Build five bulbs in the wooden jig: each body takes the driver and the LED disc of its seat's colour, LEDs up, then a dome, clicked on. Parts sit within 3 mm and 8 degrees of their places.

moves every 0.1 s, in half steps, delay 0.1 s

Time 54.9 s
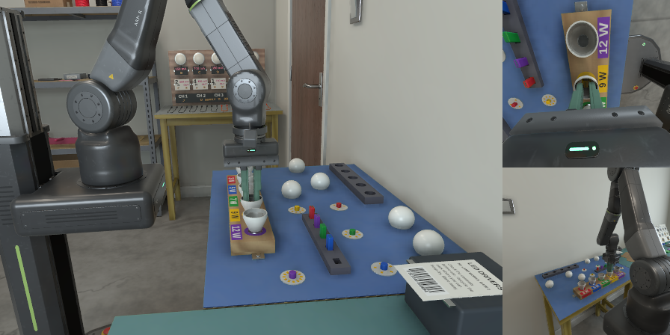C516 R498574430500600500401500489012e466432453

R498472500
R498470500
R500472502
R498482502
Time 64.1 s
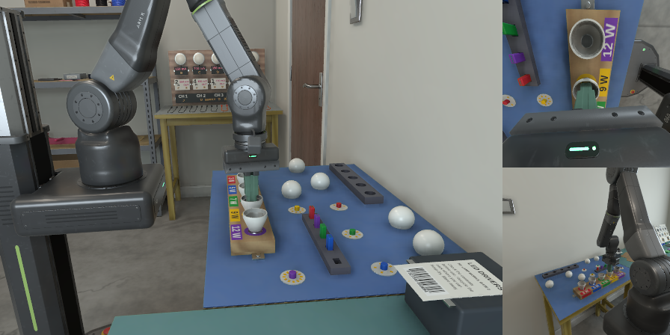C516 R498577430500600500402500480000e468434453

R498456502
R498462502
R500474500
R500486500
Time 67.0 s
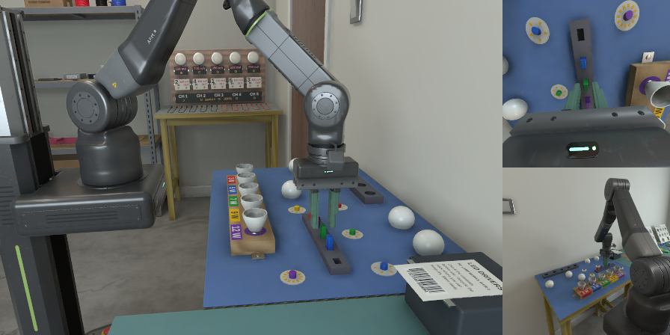C516 R533580410500600500400500491022e485449441

hold
R498498500500500500486
hold
hold
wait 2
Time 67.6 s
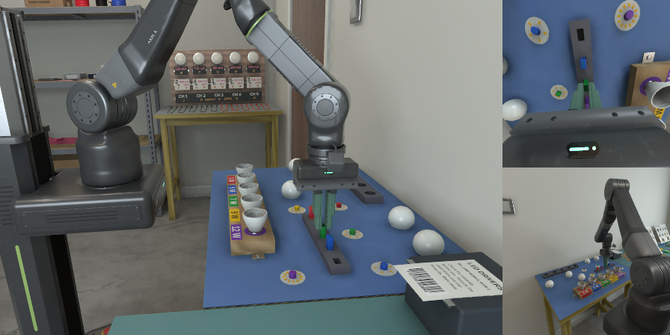C516 R533580410500600500400500491009e485449441

hold
R498488502500500500497
R498472502
R495450505
R488432510
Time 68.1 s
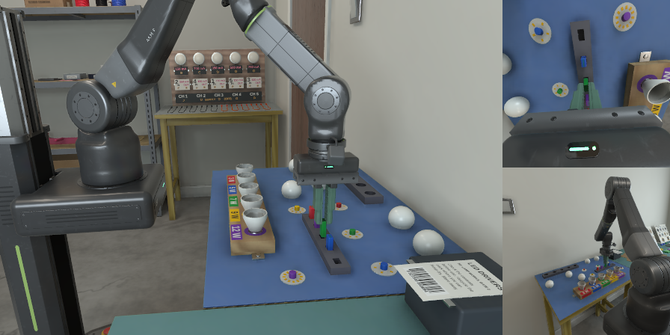C516 R533574410500600500400500491009e481445442

R475432527
R456450549
R439468566
R430480574
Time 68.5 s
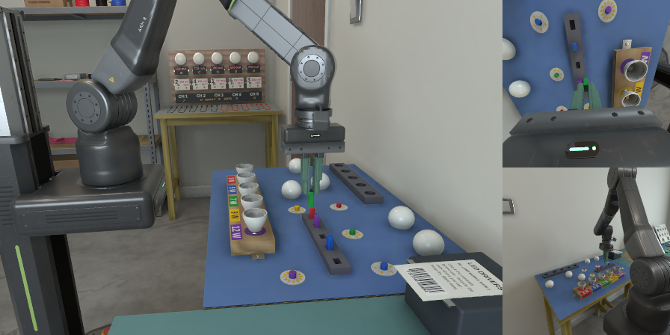C516 R526564417500600500400500491009e473438447

R429484576
R429486578
R427486579
R427484577
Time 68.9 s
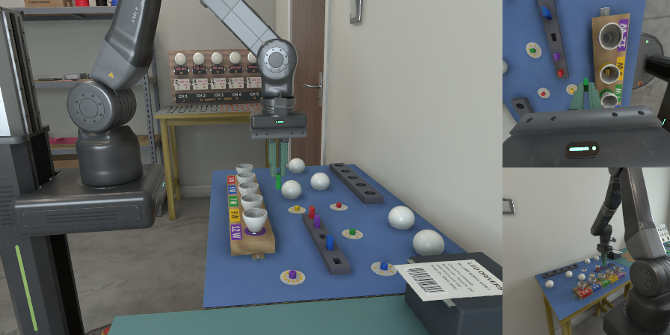C516 R508560437500600500400500491009e457427459

R434488569
R446498557
R463512540
R481526520
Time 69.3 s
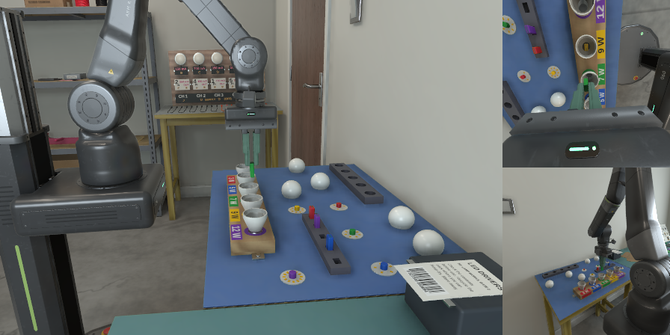C516 R497559448500600500400500491009e449424464

R493526507
R498512502
hold
hold
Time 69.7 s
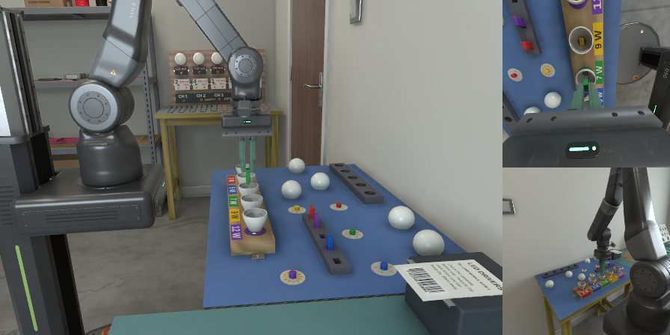C516 R496563450500600500400500491009e452425465

hold
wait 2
R500516500
R500532500
R500540500
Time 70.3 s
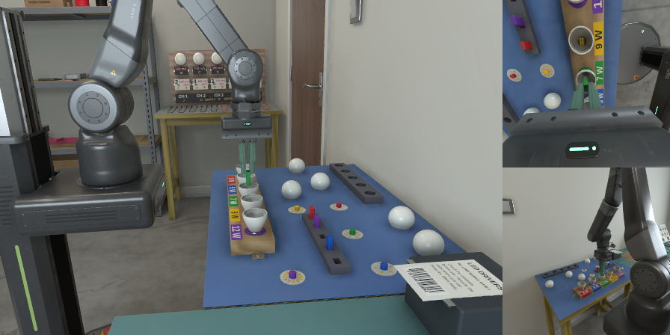C516 R496567450500600500400500491009e456426465

R498538498
R498532498
R498522500500500498503
hold
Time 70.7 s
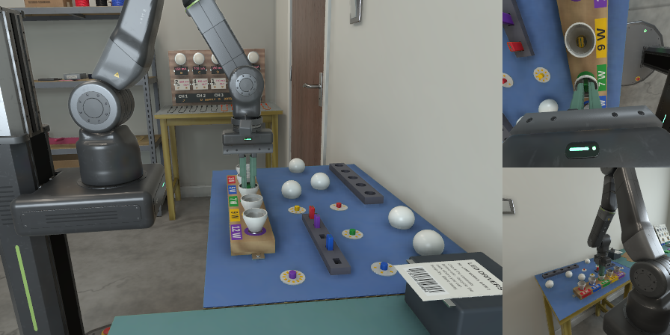C516 R496574450500600500400500491009e463430465

R498502500
hold
hold
hold
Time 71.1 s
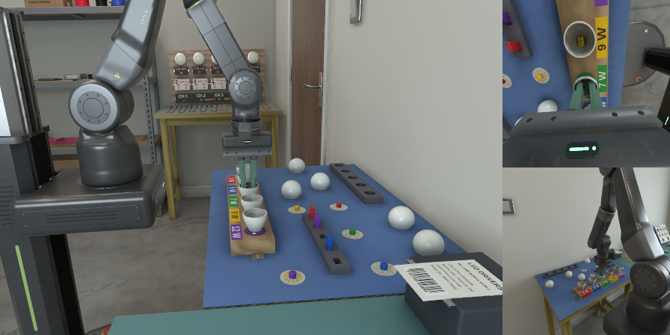C516 R496574450500600500400500491012e464430465

R498496500
R498484500
R498474500
R500470500
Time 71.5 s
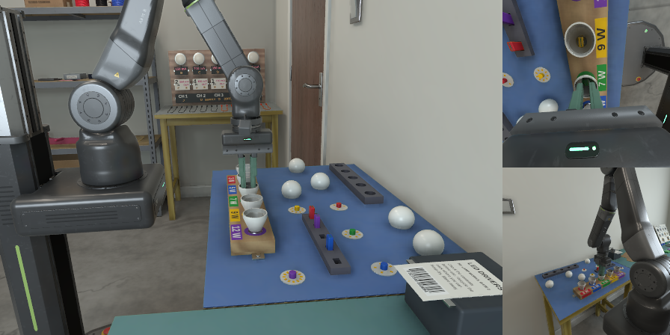C516 R496571450500600500400500491012e460429465

R500472500
R498482500
hold
hold
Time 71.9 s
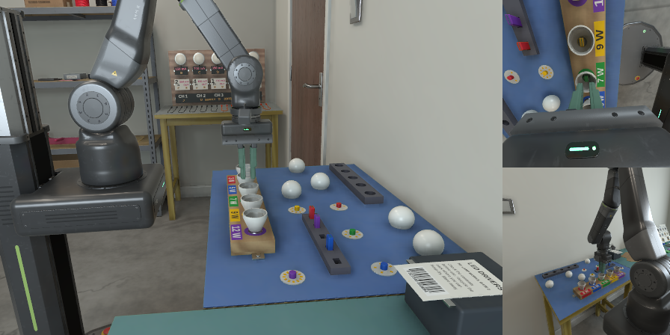C516 R496567450500600500400500491012e456427465

hold
hold
R502482498
R507466495500500500511
R519464484
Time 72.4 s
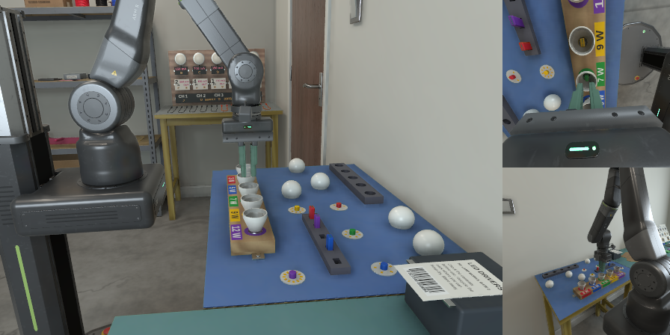C516 R497564449500600500400500491012e453425465

R535474471
R555494455
R569510444
R574518439
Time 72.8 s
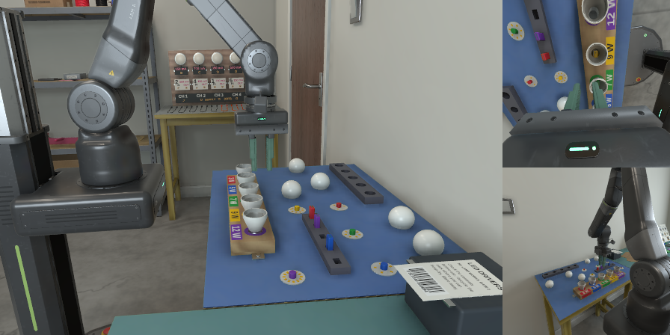C516 R506561442500600500400500491023e455426462

R574520437
R574520439
R573520442
R560524450
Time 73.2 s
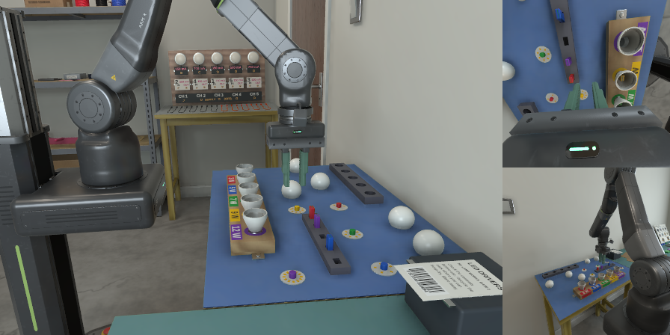C516 R525567427500600500400500491023e472436453

R546530461
R527532479
R511530492
R500516498
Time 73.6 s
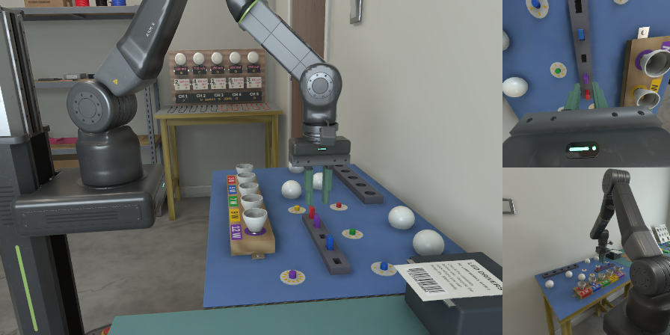C516 R532574421500600500400500491023e480443449

R498504500
hold
hold
R496510503
R496524503
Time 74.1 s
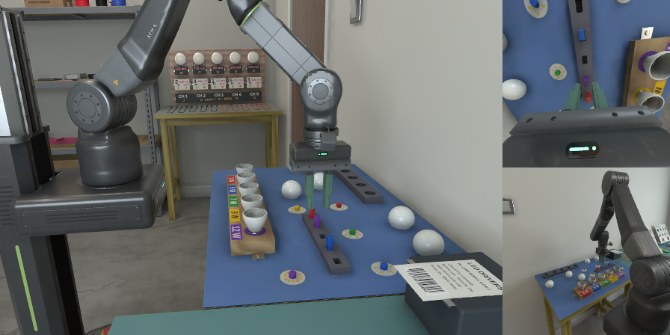C516 R532575421500600500400500491023e481444449

R496526503
R498520500
R498510500
hold
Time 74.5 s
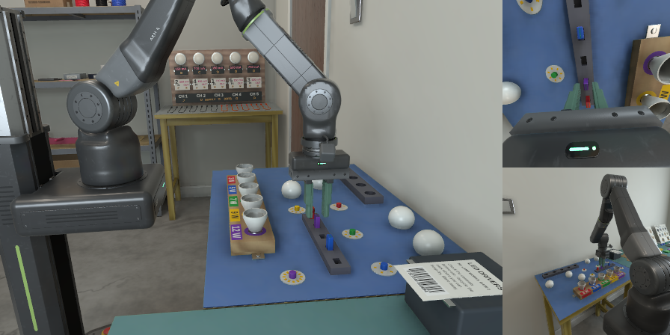C516 R532580421500600500400500491023e484446448

hold
R498498500500500500486
hold
hold
hold
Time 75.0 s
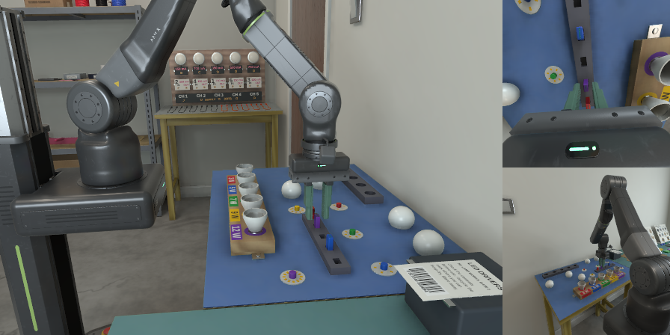C516 R532580421500600500400500491010e484446448

hold
R498498502500500500497
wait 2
R498488500
R498470500
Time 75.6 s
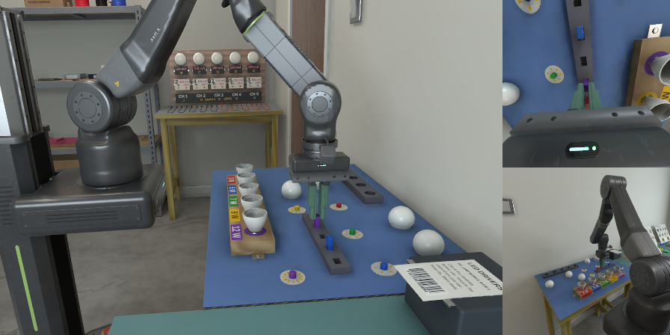C516 R532579421500600500400500491009e484446448

R492448500
R483430495
R461430489
R433448478
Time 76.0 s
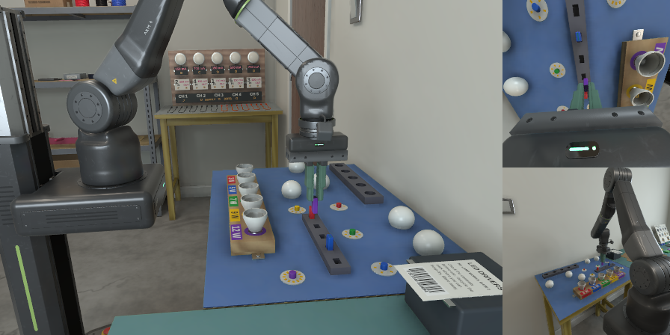C516 R528566420500600500400500491009e474438449

R411464472
R402472467
R407480471
R422490476
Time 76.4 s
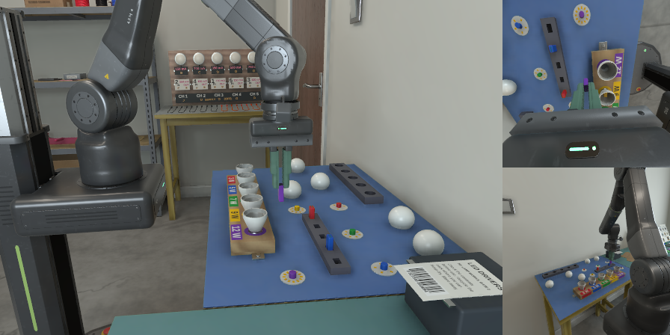C516 R508560413500600500400500491009e460430447

R446504484
R470520491
R487524498
hold
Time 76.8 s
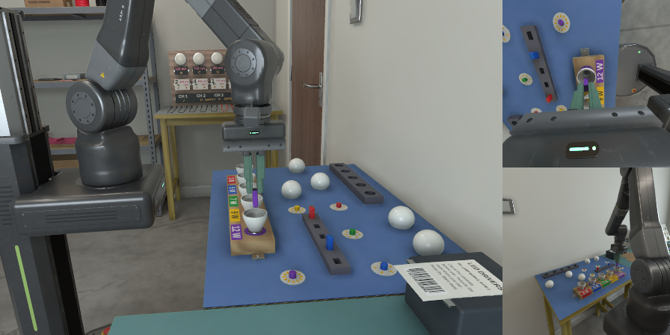C516 R500563410500600500400500491009e458429445

hold
hold
hold
R498516500
R498532498
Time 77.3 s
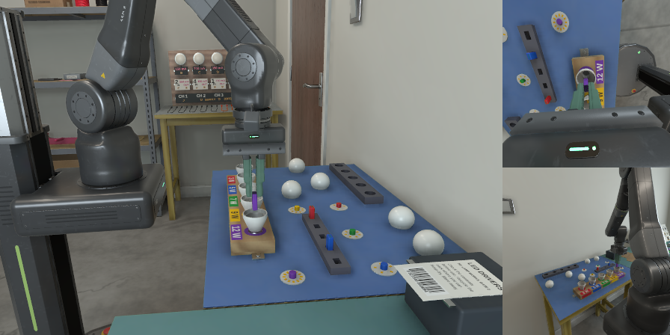C516 R500565410500600500400500491009e459430444

R500540500
R500538500
R498530500
R498520500500500500503
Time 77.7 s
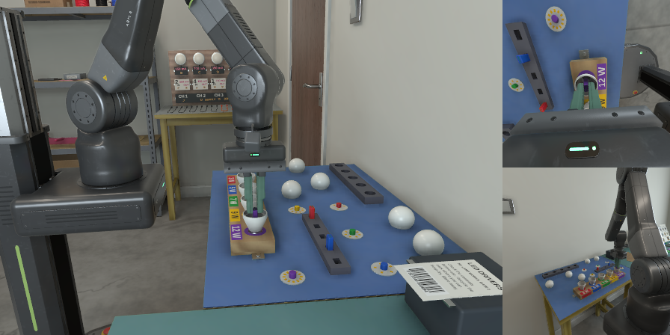C516 R500572410500600500400500491009e465433442

R498510502
hold
hold
hold
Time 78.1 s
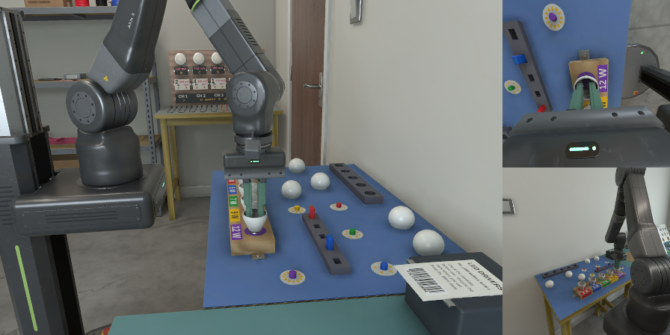C516 R500574410500600500400500491012e467435441

hold
R498496500
R498486500
R498474502
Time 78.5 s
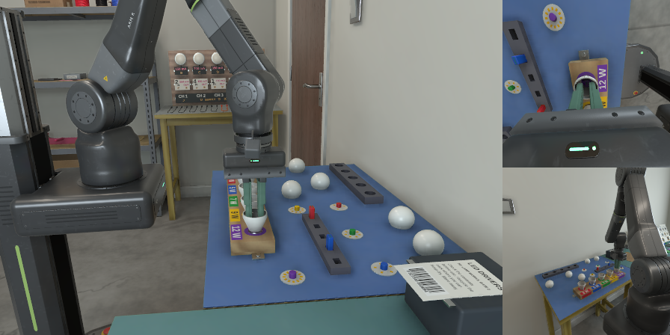C516 R500573410500600500400500491012e466434442

R498468502
R498470500
R498482500
hold
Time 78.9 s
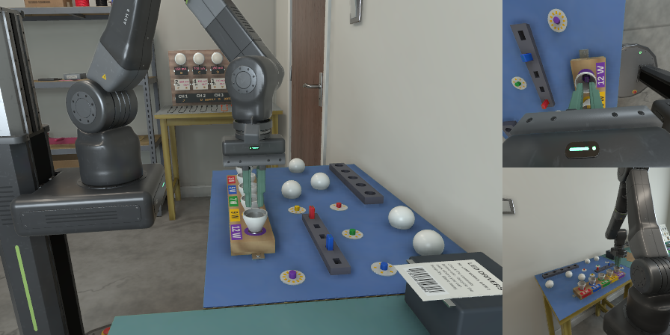C516 R500568410500600500400500491012e462431443

hold
R502482500
R508466499500500500511
R525466493
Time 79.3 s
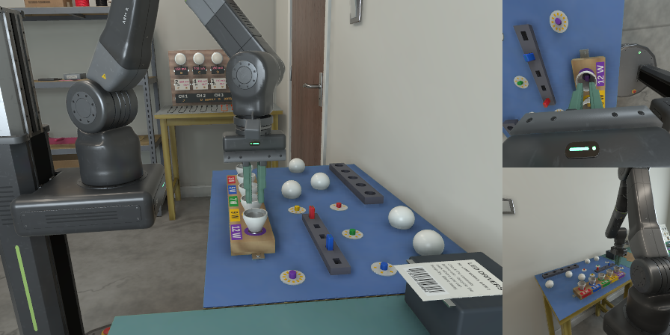C516 R501565410500600500400500491012e461431444

R546476485
R569498477
R582516472
R590524471
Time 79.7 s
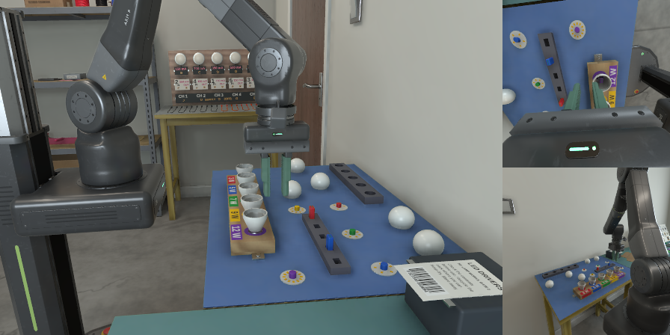C516 R515563405499600500400499491023e467435442

R588526471
R576530473
R559532481
R535534489
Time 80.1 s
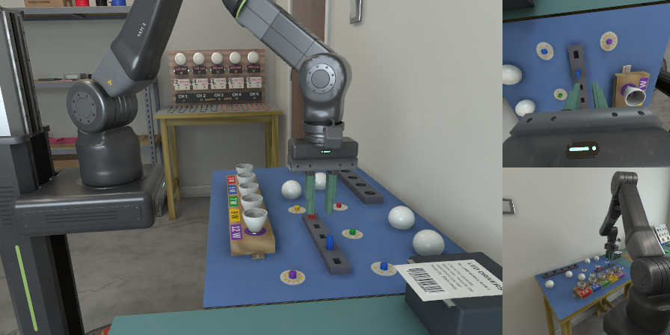C516 R532570399499600500400499491023e480445437

R511530496
R500518500
hold
hold
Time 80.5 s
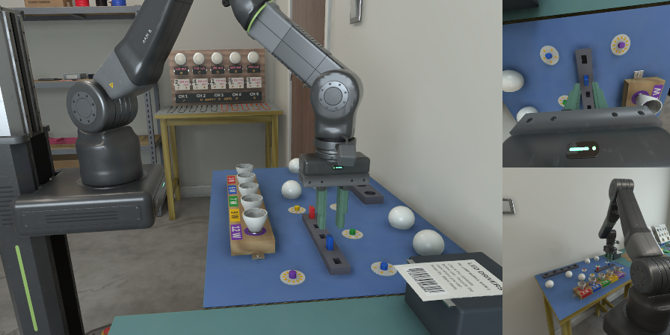C516 R534575399500600500400500491023e483448436

hold
R498510500
R498522500
R498524502
R498518502
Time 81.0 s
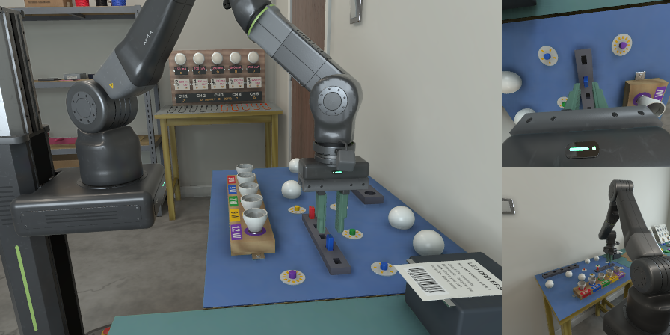C516 R534578398499600500400500491023e485450435

R496510503
hold
R498498500
R498498500500500498486
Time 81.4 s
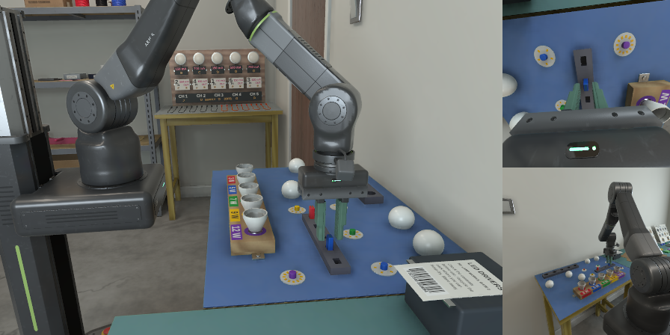C516 R534580399500600500400500491023e485451435

hold
hold
hold
hold
hold
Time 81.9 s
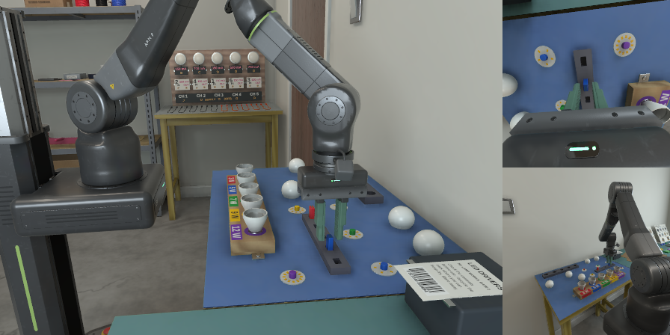C516 R534580398500600500400500491023e485451435

hold
hold
R498498502500500500497
hold
R498496502
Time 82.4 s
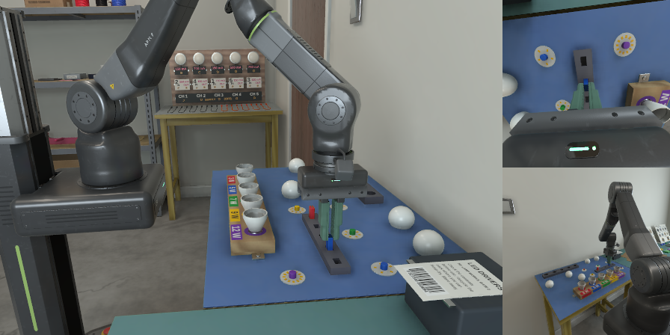C516 R534580399500600500400500491009e485451435

R498478500
R498458502
R492438512
R486428523
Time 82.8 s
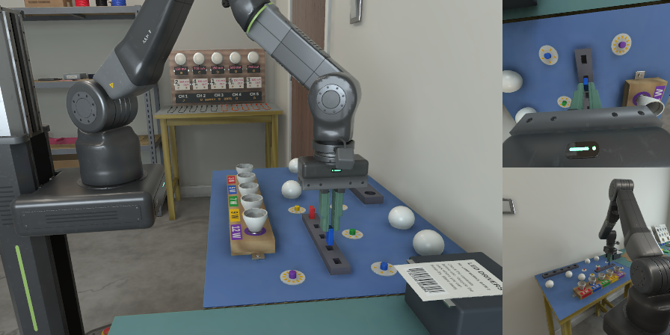C516 R533572399500600500400500491009e481446437

R470442548
R457466573
R449482589
R449488595
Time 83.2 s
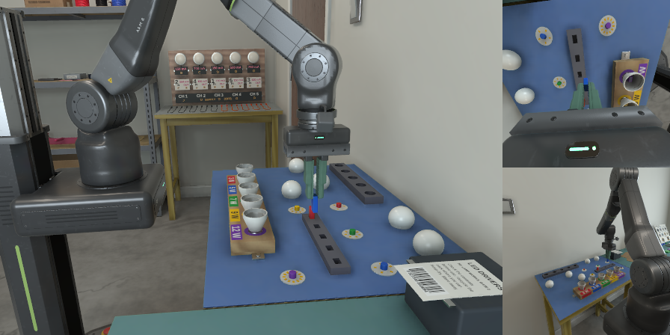C516 R525563414500600500400500491009e471437446

R447488595
R445488596
R445490596
R445490596
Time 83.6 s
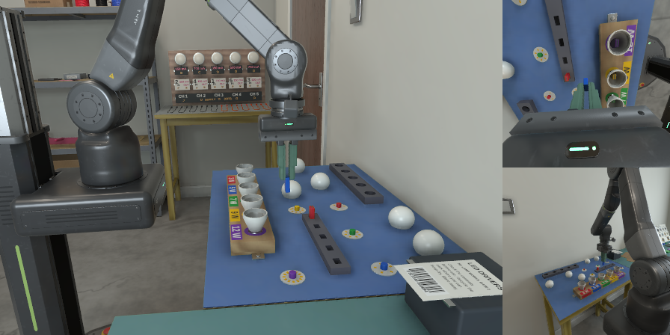C516 R514561435500600500400500491009e462429458

R444490594
R444490594
R446490593
R448490593
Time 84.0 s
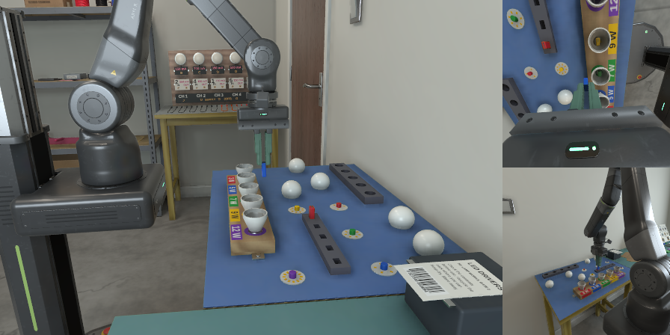C516 R502559456500600500400500491009e451424467

R454496582
R463506564
R477520539
R489528518
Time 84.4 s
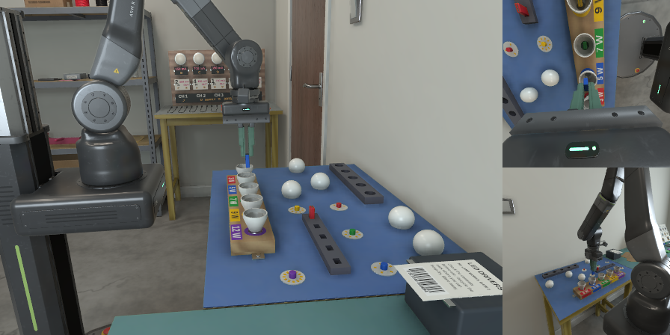C516 R494561470500600500400500491009e446423473

R497520505
R500506500500498500500
hold
hold
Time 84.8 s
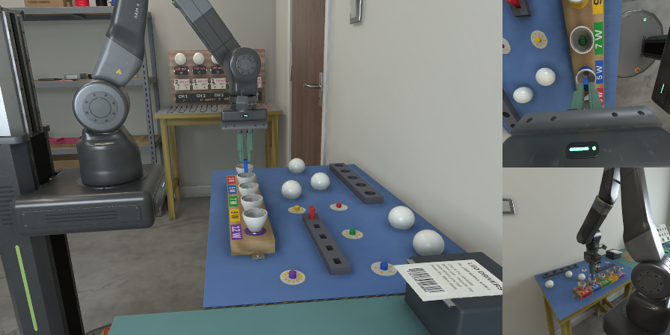C516 R494563470500600500400500491009e448424474

hold
hold
R500500498
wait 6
R498516500
R498532500
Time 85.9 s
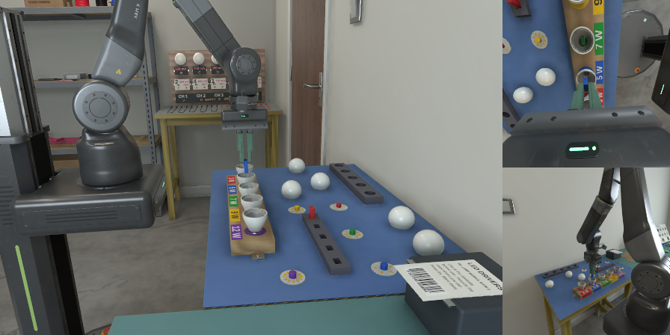C516 R494564470500600500400500491009e450425475

R500540500
R498538498
R498530498
R500522500500500500503
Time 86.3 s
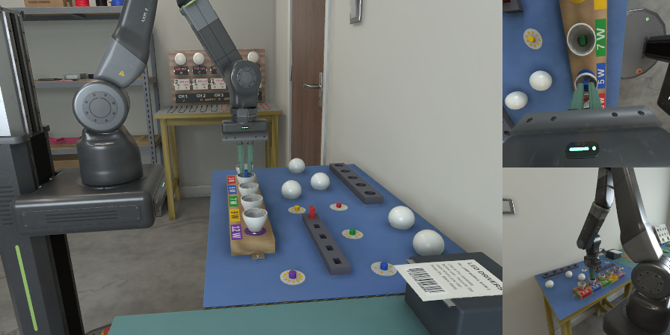C516 R494572470500600500400500491009e459429477

hold
R498502500
hold
hold
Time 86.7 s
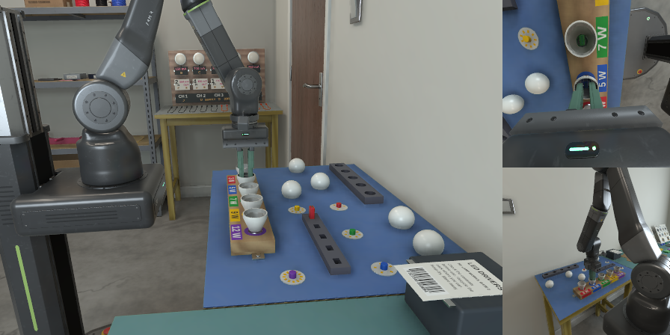C516 R494574470500600500400500491012e461430478

hold
R500496500
R500486500
R500474500
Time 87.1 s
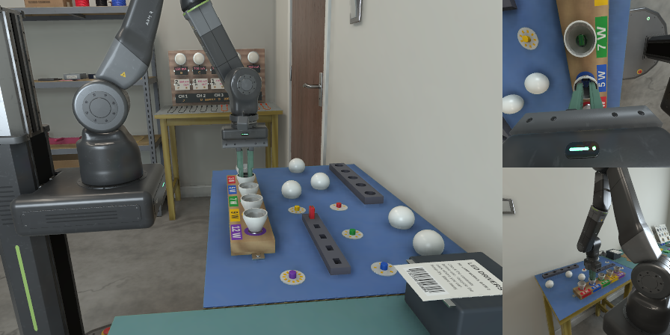C516 R494574470500600500400500491012e459429477

R498468498
R498472498
R498484500
R500494500
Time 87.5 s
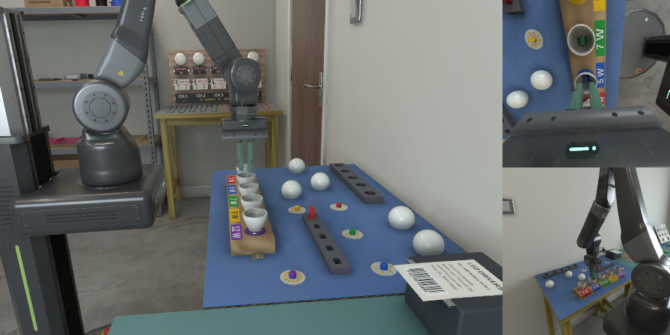C516 R494568470500600500400500491012e453426476

hold
hold
R500482498
R506464491500500500511
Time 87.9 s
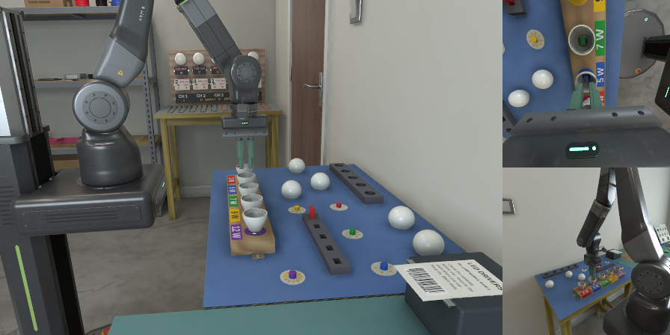C516 R494567470500600500400500491012e452425475

R522464474
R541476458
R558496440
R568512428
